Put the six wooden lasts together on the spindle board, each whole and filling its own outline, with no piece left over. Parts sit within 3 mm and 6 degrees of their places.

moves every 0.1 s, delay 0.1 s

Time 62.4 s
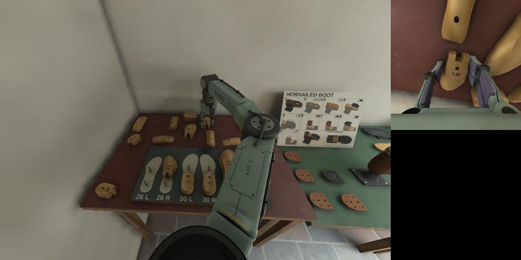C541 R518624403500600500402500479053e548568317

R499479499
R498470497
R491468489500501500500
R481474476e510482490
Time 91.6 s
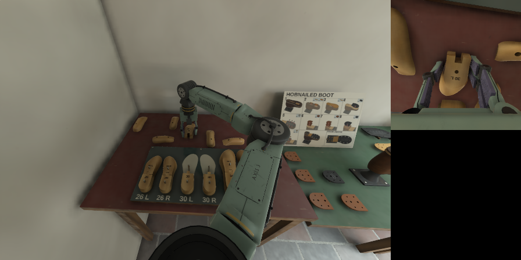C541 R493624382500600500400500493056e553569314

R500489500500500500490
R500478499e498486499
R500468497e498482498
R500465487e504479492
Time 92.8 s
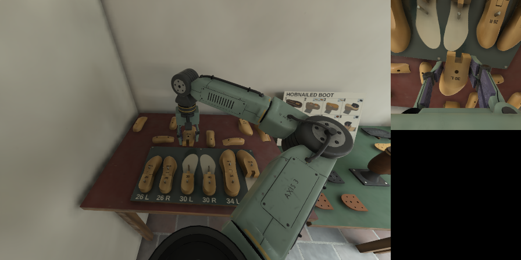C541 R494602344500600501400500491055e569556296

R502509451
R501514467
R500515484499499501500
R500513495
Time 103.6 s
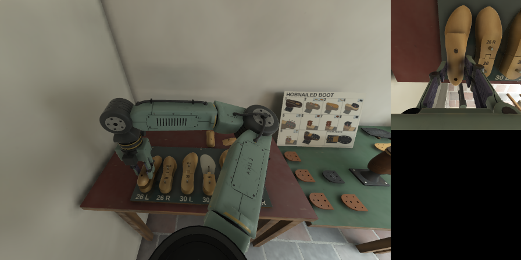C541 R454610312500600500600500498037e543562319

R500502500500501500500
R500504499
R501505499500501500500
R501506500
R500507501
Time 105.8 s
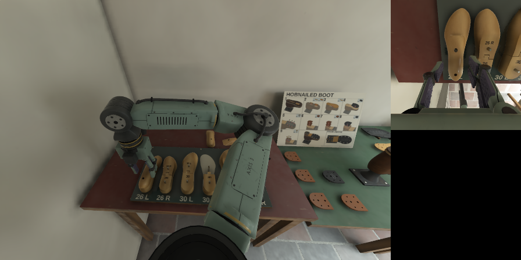C541 R454607315500600500600500497054e543560318

R507485549e501497498
R509491562e502487495
R509495565e498487497
R510497567e494496502
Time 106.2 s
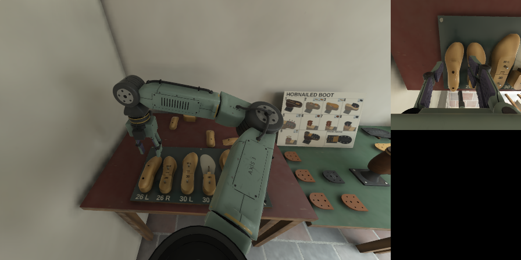C541 R457602334500600499600500497054e544558317

R509500567501499500500e489503507
R509501568e485505509
R509503567e480505511
R510504568e476506512
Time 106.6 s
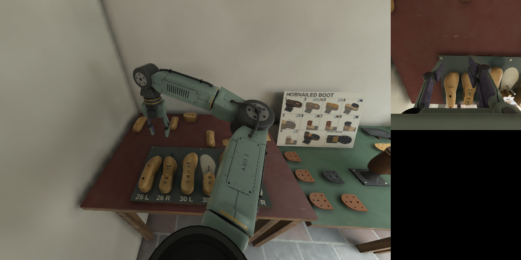C541 R461601362500600499600500497054e540558320

R509506567e471505513
R509508569e465506513
R509510566502499500500e461507513
R508513557e459507512
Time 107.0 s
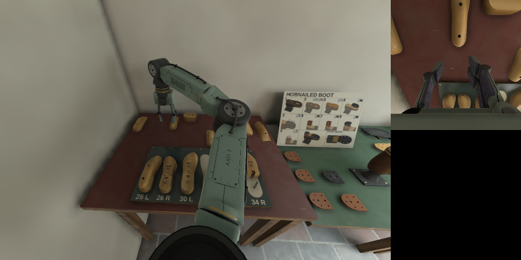C541 R465604390500600498600500498054e527560325

R506515546
R503515530
R501514515
R500510506
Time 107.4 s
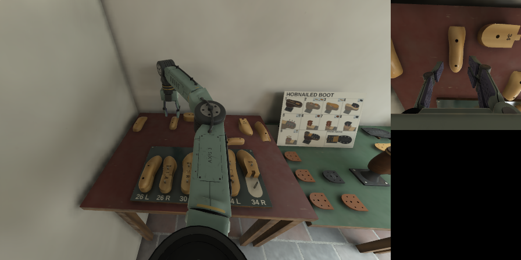C541 R467609406500600499600500498054e512564329

R500507502
hold
hold
hold
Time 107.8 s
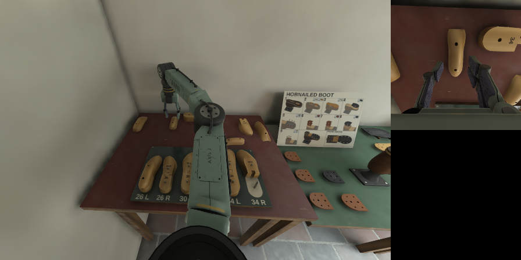C541 R467612407500600500600500498054e511566329

R500506500
R500514499
R500522499
R500526500
R500523500
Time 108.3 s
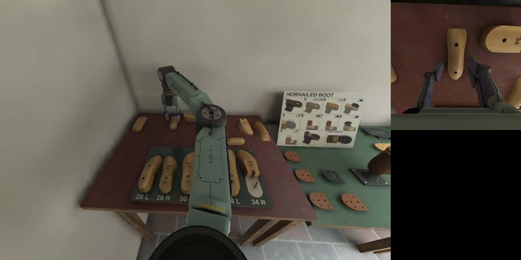C541 R467617407500600500600500498054e513568329

R499517500
R500508500
R500503500
hold
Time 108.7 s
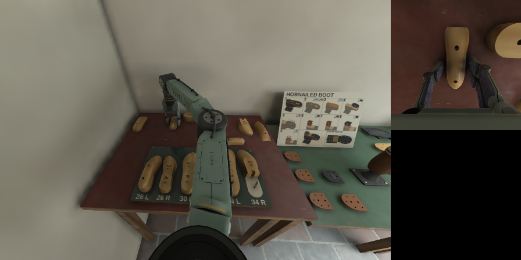C541 R467624407500600500600500498054e514572330

hold
R500500500500500500460
R500500500500500500460
R500500500500500500460
R500500500500500500460
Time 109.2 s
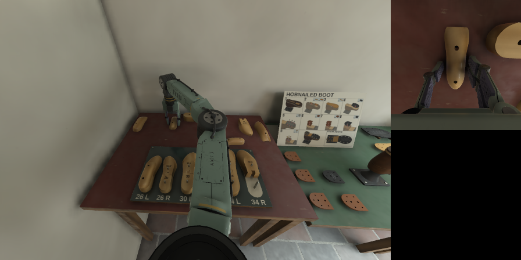C541 R467624407500600500600500498051e514572330

R500500500500500500460
R500500500500500500490
R500499500500500500490
R500493500500500500490e499492499
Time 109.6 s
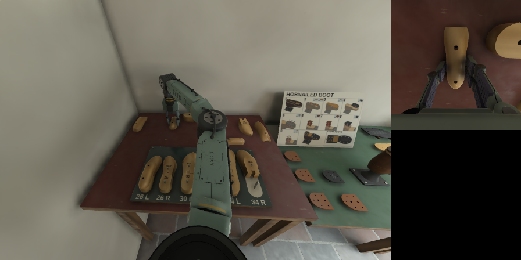C541 R467624407500600500600500498042e514572330

R500485500
R500474499
R501467494
R505470481
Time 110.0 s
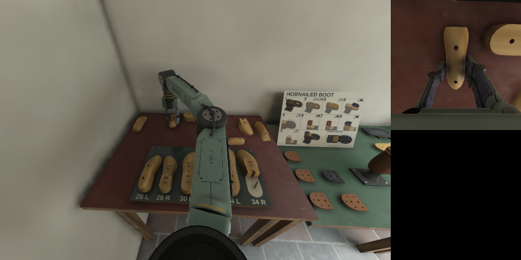C541 R467618406500600500600500498042e513568329

R510477466
R515483452e554488484
R517485442e558490479
R517488438e553493477
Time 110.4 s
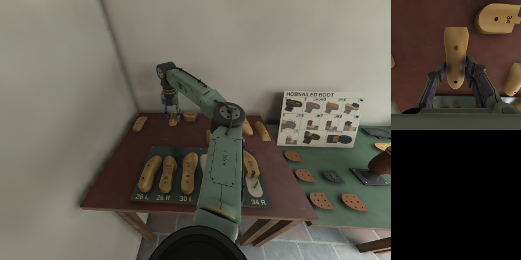C541 R471608394500600501600500498042e528563325

R517491437e549496475
R518492436e545495473
R518492437e541496472
R518494437e538497471
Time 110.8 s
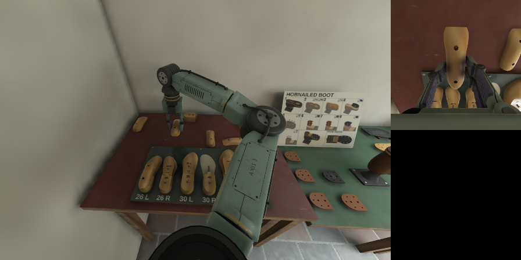C541 R478604369500600502600500498042e549561315

R518496438e535500471
R518497438e532500470
R518498436e532497466
R517500438e530484459
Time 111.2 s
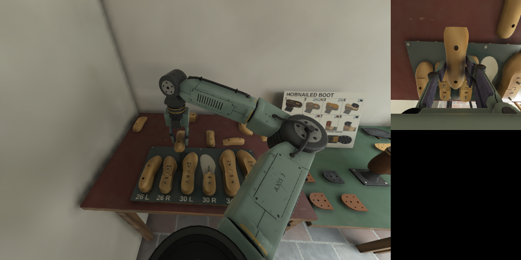C541 R485602343500600501600500498042e564560302

R517503439e527485458
R515507446e523496464
R511511459e518507475
R506514477e510508487
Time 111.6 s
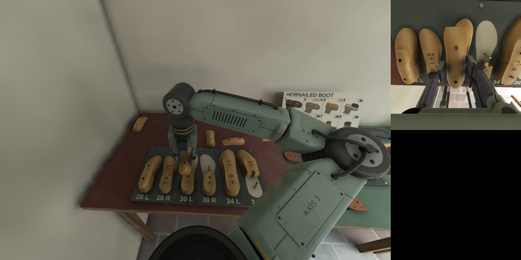C541 R492603319500600501600500498042e576556286

R502514491
R500510498
R500506500
hold
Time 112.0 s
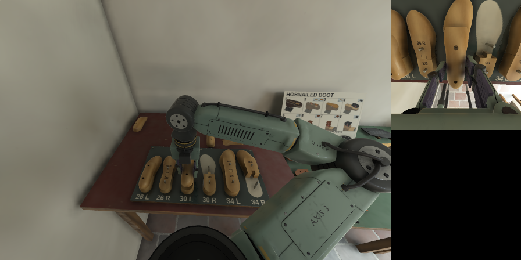C541 R494608312500600500600500498042e578559283

hold
hold
R500501500500501500500
R500503500500502500500
R500505500
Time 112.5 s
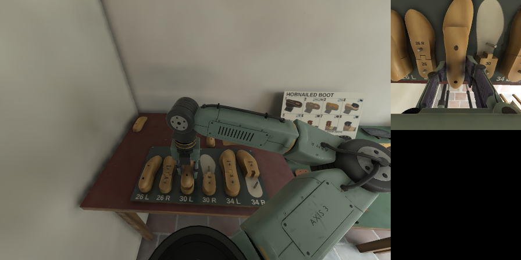C541 R494609312500600500600500497042e579559283

R500506500
R500507500
R500507500
R500506500
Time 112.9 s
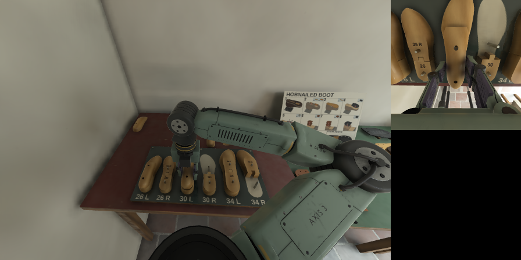C541 R494612312500600500600500497042e579560283

R500504500
hold
hold
hold
R500500500500500500510
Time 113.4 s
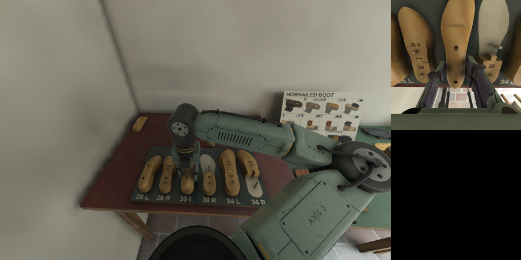C541 R494614312500600500600500496042e579561283

hold
hold
hold
hold
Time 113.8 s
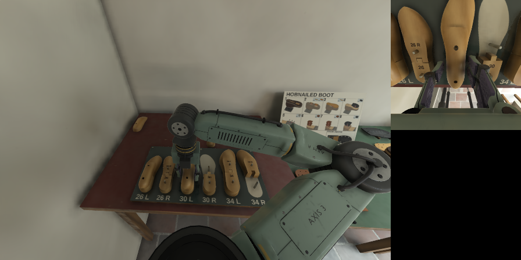C541 R494614312500600500600500496052e579561283

hold
R500494500
R500486500e499491498
R502477502500502500500e498486496
R506472506500505500500e500486493
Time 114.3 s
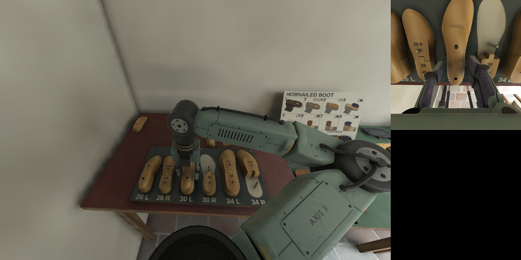C541 R494610312500600500600500496052e579560283

R517476516500512500500e503490488
R528484526500520500500e506493483
R538492535500527500500e507495481
R543495539500531500500e506496483
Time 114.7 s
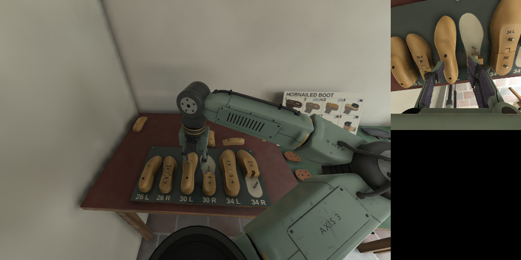C541 R502601320500600500597500475052e580555278

R544498540500532500500e504496487
R544500541500533499500e502495492
R544502542501533499500e500497497
R544503541501532499500e498495500
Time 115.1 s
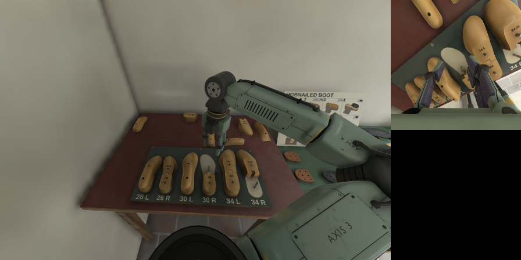C541 R520601337500600499576500434052e582554273

R545505542501533499500e497497504
R544507541501532499500e496499509
R543510541501532499500e496502511
R541511539501531499500e494502515
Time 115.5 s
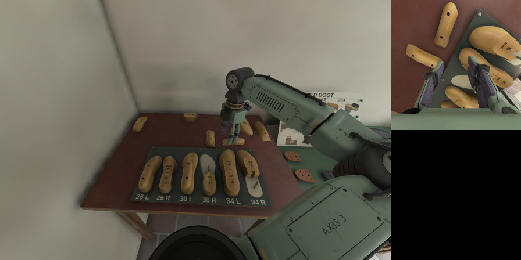C541 R541603356499600499533499406052e580554276

R536514535501527499500e495505514
R527515526501520499500e496507513
R516515516501512499500e498507508
R507514508501506500500e500506504
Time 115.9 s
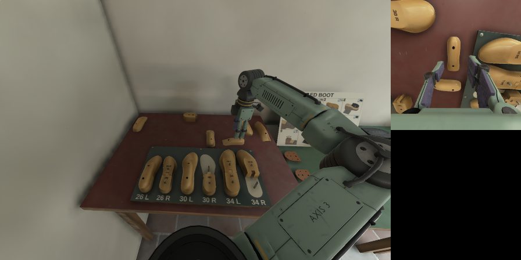C541 R553608367500600499504499400052e579555280

R501510503
R500506501
R500503500500500499500
hold
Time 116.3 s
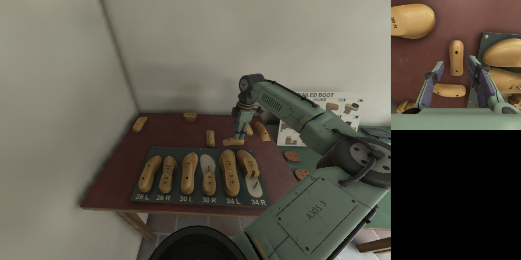C541 R553612368500600500501500400052e579557281

hold
hold
R500506499
R500514499
R500522499
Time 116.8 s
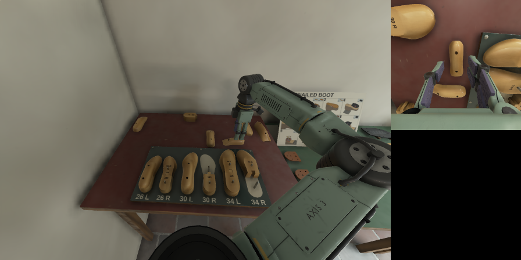C541 R553613368500600500501500400052e579558281

R499526500
R500523500e502508500
R500517500
R500508500
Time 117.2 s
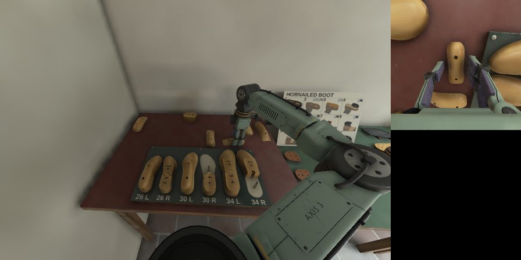C541 R553623367500600500501500400052e580562281

hold
hold
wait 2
R500499500500500500460
R500500500500500500460
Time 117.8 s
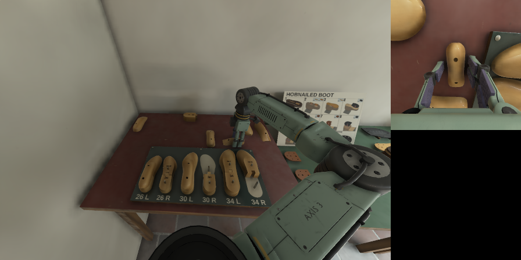C541 R553624367500600500501500400052e580563281

R500500500500500500460
R500500500500500500460
R500500500500500500462
hold
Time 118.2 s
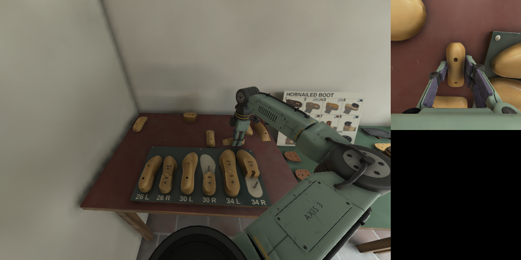C541 R553624367500600500501500400038e580563281

R500499500
R500493500
R500484500
R498474499500501500500
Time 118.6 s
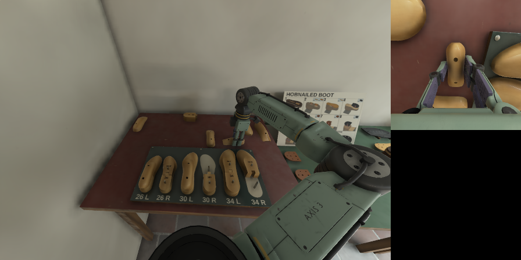C541 R553623367500600500501500400037e580563281

R494468496500504500500e497483497
R482469487500511500500e497479494
R468477478500519500500e499479488
R456484470500525500500e498479488
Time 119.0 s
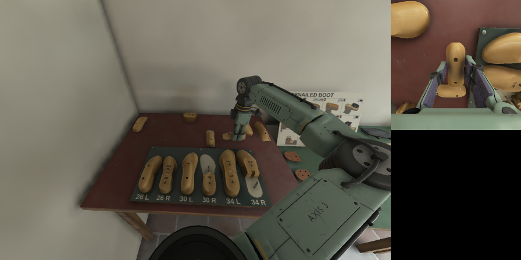C541 R550612365500600500494500400037e579556280

R450486466499529501500e500487490
R448488463499531501500e500493494
R448491463499531501500e500500500
R447493463499531501500e498499503
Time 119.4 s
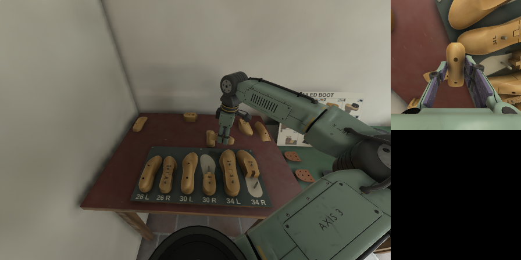C541 R531605352501600501456501410037e579550276

R446494464499531501500e496500509
R447494464499531501500e493497512
R447496463499531501500e491497516
R446497462500532501500e487496520
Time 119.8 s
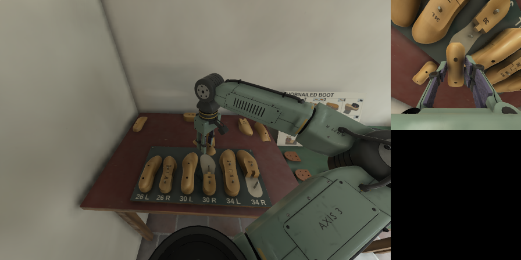C541 R509603337501600500422501437037e577549278

R445499463500532501500e484500527
R446501463499531501500e480504534
R448504464499530501500e476501535
R456508470499526501500e476503533
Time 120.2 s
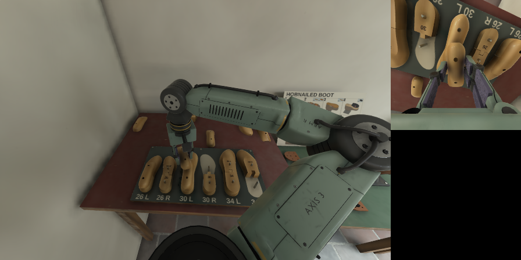C541 R488602321501600500403501477037e571548288

R467513477499519501500e480504526
R481516487499511501500e487506517
R492515495
R499510500500501501500
